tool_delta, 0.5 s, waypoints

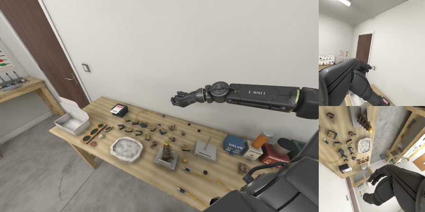R 87 307 467, -57 9 82, -64 58 -51, 29, tips 13 19 104, 20 60 105, 5 60 105, -8 34 55, -17 33 50. L -407 23 202, 40 53 75, 74 29 -61, 81, tips 13 10 103, 18 -89 104, 3 -89 105, -11 -90 102, -24 -88 86. Base. Head -24 38. Camera 1597, 0 62 78, 100 0 0

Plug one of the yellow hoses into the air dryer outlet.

R566555502524532566499t500500500i500500501m500500500r500501500l500500500 L500500500500500500500
